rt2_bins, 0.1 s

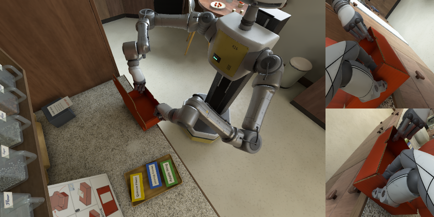R 661 -144 950, 28 1 -96, 2 100 2, 0, tips 18 48 133, 18 67 135, 7 48 67, -11 46 60. L 657 91 953, 29 -16 -94, 3 99 -16, 0, tips 18 -48 132, 19 -67 133, 7 -47 70, -11 -45 62. Base. Camera 845 403 1647, -29 -44 -85, -83 55 0

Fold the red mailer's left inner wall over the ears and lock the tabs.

0 128 128 128 128 128 128 255 128 128 128 128 128 128 128 128 128 128 128 128 128 128 128 128 128 128 255 127 127 128 128 128 128 128 128 128 128 128 128 128 128 128
